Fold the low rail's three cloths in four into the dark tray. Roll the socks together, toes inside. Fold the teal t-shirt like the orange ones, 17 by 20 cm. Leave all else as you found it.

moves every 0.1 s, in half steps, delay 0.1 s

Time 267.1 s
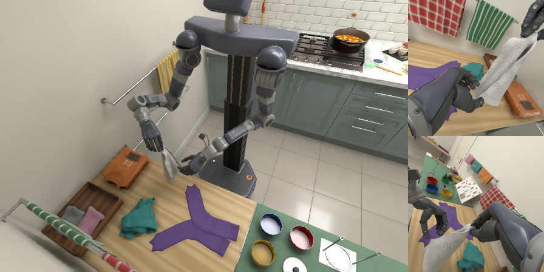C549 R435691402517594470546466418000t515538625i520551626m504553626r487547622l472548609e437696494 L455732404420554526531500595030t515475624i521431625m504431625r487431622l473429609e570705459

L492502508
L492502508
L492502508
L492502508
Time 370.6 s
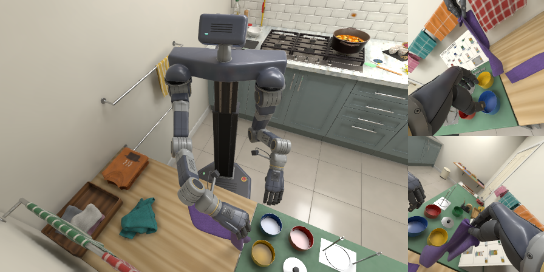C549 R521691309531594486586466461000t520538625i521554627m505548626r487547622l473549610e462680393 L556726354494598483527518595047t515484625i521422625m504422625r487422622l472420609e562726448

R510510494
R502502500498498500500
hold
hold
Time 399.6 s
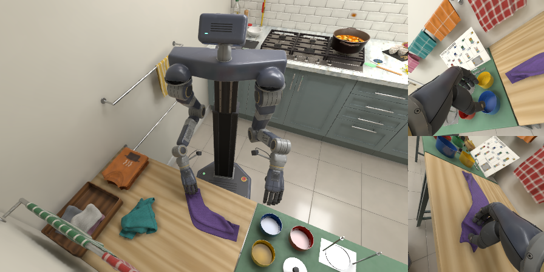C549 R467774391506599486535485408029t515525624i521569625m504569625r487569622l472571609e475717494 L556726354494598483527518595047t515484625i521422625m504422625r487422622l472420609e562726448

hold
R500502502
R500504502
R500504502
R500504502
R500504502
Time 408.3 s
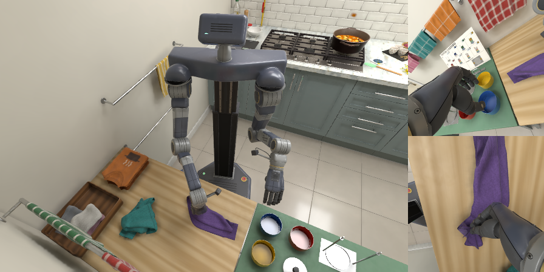C549 R475772371473563572523577441000t514540626i521552626m505551627r487547621l472549610e455714421 L556726354494598483527518595047t515484625i521422625m504422625r487422622l472420609e562726448

R500500498502500500500
hold
hold
hold
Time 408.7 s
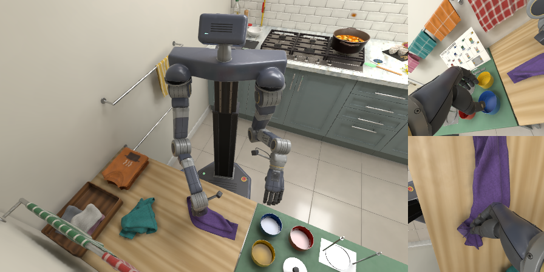C549 R476772370472561574522579443000t514540626i521552626m505551627r487547621l472549610e456712418 L556726354494598483527518595047t515484625i521422625m504422625r487422622l472420609e562726448

hold
R500500502
R498500501
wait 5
R502498500498500500500t502523492i499488496m500492496r500501501l500501500
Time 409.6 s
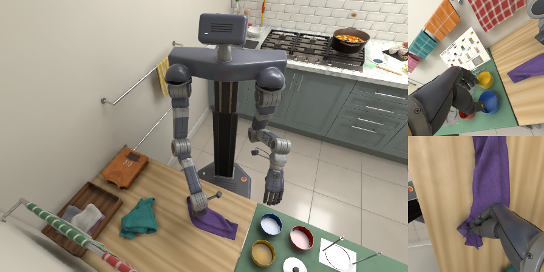C549 R475772370472562574522579442000t514540626i521552626m505551627r487547621l472549610e456712418 L556726354494598483527518595047t515484625i521422625m504422625r487422622l472420609e562726448

R502496500496500499500t501509496i499498498m499501497r500509501l499505500
R500496500494500499500t501492499i499511501m499515501r500513501l499515501
R500496498t501487499i499516500m500513500r500514500l500518500
R502494499496500499500t501484499i500517500m501513499r500514500l501512500
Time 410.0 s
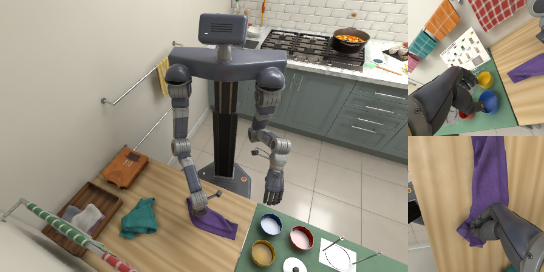C549 R476772369473564572523577440005t515538625i521555627m503560627r487557622l471559610e455712419 L556726354494598483527518595047t515484625i521422625m504422625r487422622l472420609e562726448

R502494499495500497500t500490499i500510498r500508499l501506499
R500496498t500497500i500504499m500503499r500505499l501504499
R500496498494500499500
R503494497490500498500t500501500
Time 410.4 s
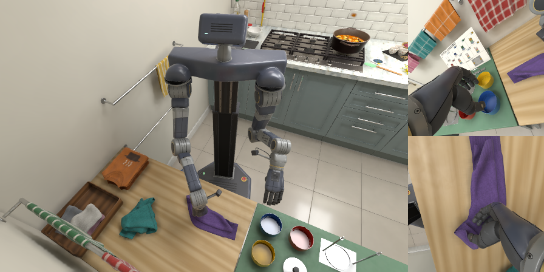C549 R476771368474566570524575438028t515525625i521568626m504568625r487568621l472570609e455713420 L556726354494598483527518595047t515484625i521422625m504422625r487422622l472420609e562726448

R503490495489500495500
R501488494487500495500
R501490494485500494500
R501490494485500494500
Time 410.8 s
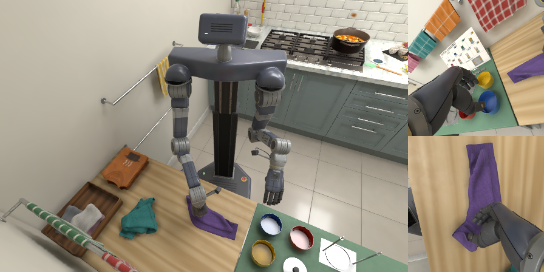C549 R477769366476574563526568431027t515526624i521568626m504568625r487569621l473571609e454715423 L556726354494598483527518595047t515484625i521422625m504422625r487422622l472420609e562726448

R501488494484500496500
R501488502483500494500
R498486508480500491500
R495484511475500492500
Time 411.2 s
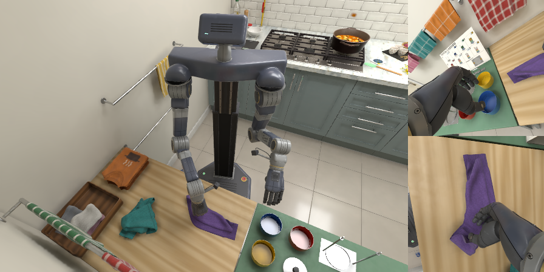C549 R477767365480582553529557423027t515526624i521568626m504568625r487569621l473571609e453718428 L556726354494598483527518595047t515484625i521422625m504422625r487422622l472420609e562726448

R495484511475500492500
R497484512476500490500
R498486510475500492500
R498486510477500492500
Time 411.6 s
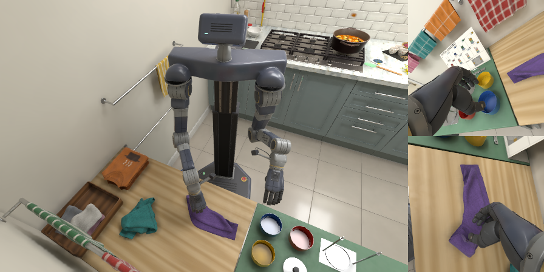C549 R477764366487592536533538414027t515526624i521568626m504568625r487569621l473571609e452723441 L556726354494598483527518595047t515484625i521422625m504422625r487422622l472420609e562726448

R498486510479500493500
R496492507487500495500
hold
R500498502
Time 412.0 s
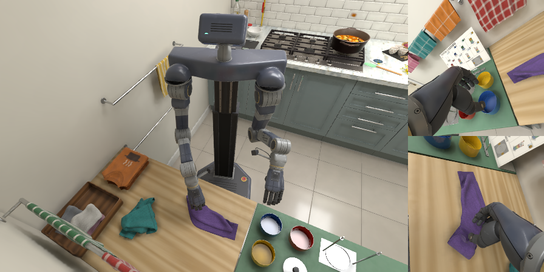C549 R476762368491597524534526410027t515526624i521568626m504568625r487569621l473571609e454725451 L556726354494598483527518595047t515484625i521422625m504422625r487422622l472420609e562726448

hold
R501500502498500500500t500499500i500501500m500501500r500501500l500501500
R495500511490502498500
R489502520481504495500t500499500
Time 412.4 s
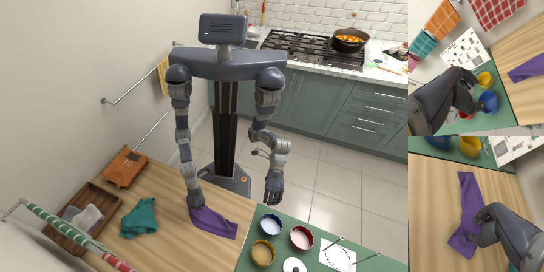C549 R476762368491597523534524409028t515526624i521569626m504569625r487569621l473571609e454725451 L556726354494598483527518595047t515484625i521422625m504422625r487422622l472420609e562726448

R487502526479504493500
R489502526479504493500
R490504524479504495500
R488504522477504494500
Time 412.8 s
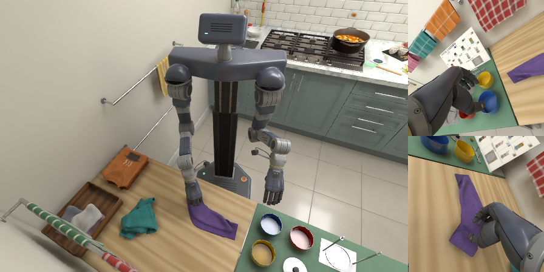C549 R474763372497600507532508406029t515525624i521569626m504569625r487569621l473571609e459726465 L556726354494598483527518595047t515484625i521422625m504422625r487422622l472420609e562726448

R488502522477504492500
R488502524479504493500
R488504524479504493500
R490504524479504495500
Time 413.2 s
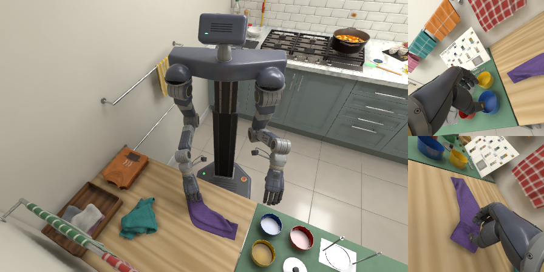C549 R471764376503599490529490405029t515525624i521569626m504569625r487569621l473571609e466724480 L556726354494598483527518595047t515484625i521422625m504422625r487422622l472420609e562726448

R490504524479504495500e533478548
R488504522479504493500
R492510516481504493500
R497518514484504496500
